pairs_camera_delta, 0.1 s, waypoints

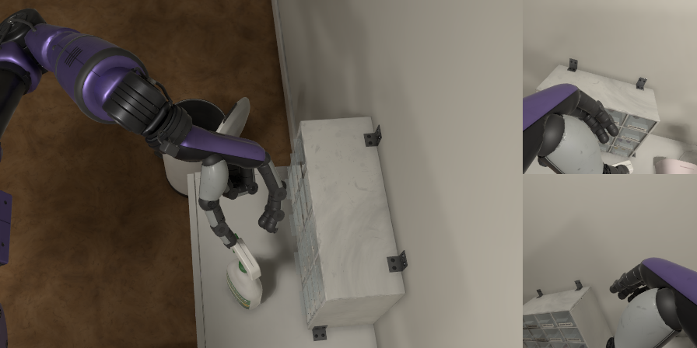R 50 422 1137, 3 -59 81, 99 -10 -11, 168, tips 26 -18 216, 37 182 218, 7 183 219, -22 184 213, -49 181 180. L -24 105 1266, 18 91 37, -85 33 -40, 60, tips 27 -37 217, 41 -123 219, 11 -124 219, -17 -70 114, -37 -69 103. Camera 2329, 6 -41 -91

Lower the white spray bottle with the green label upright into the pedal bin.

R: position x=+0 y=-1 z=+0 rotation rx=+0.0 ry=-0.1 rz=-0.2 | L: position x=+0 y=+9 z=-4 rotation rx=+3.0 ry=+0.1 rz=+1.8 grip=+1 thumb thumb_x=+0 thumb_y=+0 thumb_z=+0 index index_x=+0 index_y=-2 index_z=+1 middle middle_x=+0 middle_y=-2 middle_z=+1 ring ring_x=+0 ring_y=+0 ring_z=+2 little little_x=+1 little_y=+1 little_z=+2
